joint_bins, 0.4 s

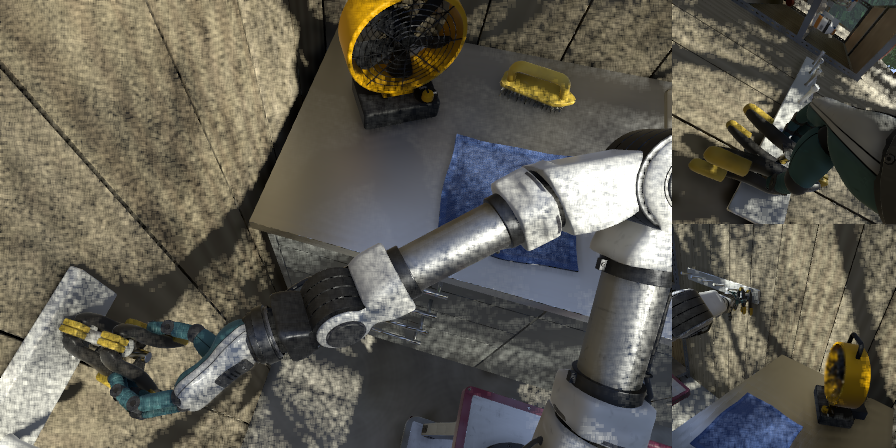R joints -87 -54 -76 135 -36 -11 -104, 794 -112 266, 99 0 -11, 0 100 -1, 52, tips 15 14 124, 21 81 126, 4 80 125, -12 79 121. Camera 528 -81 810, 17 -43 -89, -95 -31 -3

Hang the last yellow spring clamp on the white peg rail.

112 126 114 118 128 126 121 100 128 128 128 128 128 128 128 128 128 128 128 128
